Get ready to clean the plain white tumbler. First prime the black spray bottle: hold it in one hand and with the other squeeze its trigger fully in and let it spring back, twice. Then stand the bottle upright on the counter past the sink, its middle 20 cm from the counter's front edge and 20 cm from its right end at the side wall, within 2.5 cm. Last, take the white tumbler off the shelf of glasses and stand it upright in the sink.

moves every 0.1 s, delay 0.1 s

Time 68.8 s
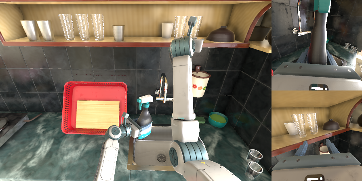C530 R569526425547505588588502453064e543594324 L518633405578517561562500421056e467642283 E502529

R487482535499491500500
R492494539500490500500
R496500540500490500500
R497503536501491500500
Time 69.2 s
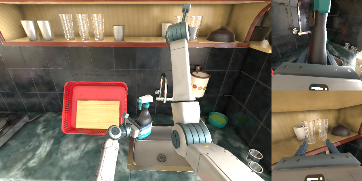C530 R562517439538507592592500462064e546581329 L518633405578517561562500421056e467642283 E502529

R498502529501492500500
R498502520501494500500
R499500511500496500500
R499500504
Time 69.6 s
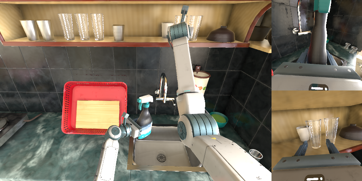C530 R561518451529507595596500471064e550575330 L518633405578517561562500421056e467642282 E502529

hold
hold
hold
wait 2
R500497496
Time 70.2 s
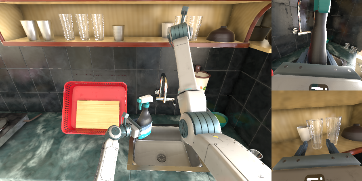C530 R561519453527507596596500472064e551573331 L518633405578517561562500421056e467642282 E502529

R500497495
hold
R500498496
R500498497
hold
R500498498
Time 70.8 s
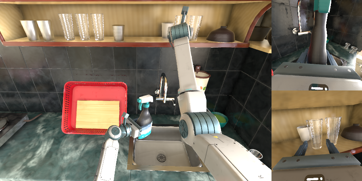C530 R561519452527507596596500472064e551574331 L518633405578517561562500421056e467642283 E502529

R501497502
R502497508501499500500
R503497514
R504498518
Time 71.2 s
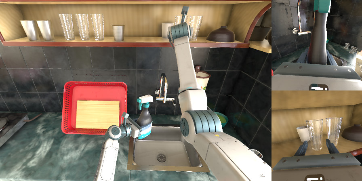C530 R561518454527507596596500473064e551572331 L518633405578517561562500421056e467642283 E502529

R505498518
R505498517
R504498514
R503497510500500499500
